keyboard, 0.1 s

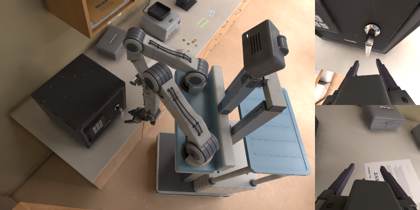R -8 1160 803, -29 76 58, 71 -23 66, 80. L -42 1134 505, -52 82 24, 30 -9 95, 52. Camera 1235, 10 88 46, 99 -12 0

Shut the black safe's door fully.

esc
